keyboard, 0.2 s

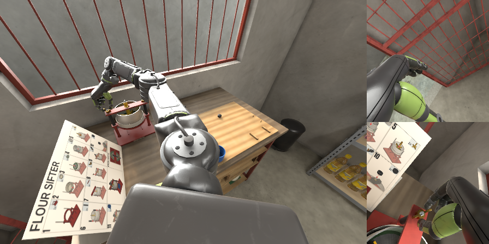R -401 418 568, 1 100 -1, -88 0 -47, 11, tips 15 28 125, 15 65 125, 7 43 75, -10 40 66, -21 39 60. L -400 228 -371, -1 100 0, 100 1 3, 96, tips 15 12 123, 21 -106 124, 4 -106 125, -13 -107 122, -28 -104 102. Base. Head -81 42. Camera 643, 0 67 74, 100 0 0

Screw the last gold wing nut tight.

R> f6 e2 x1 L> d1
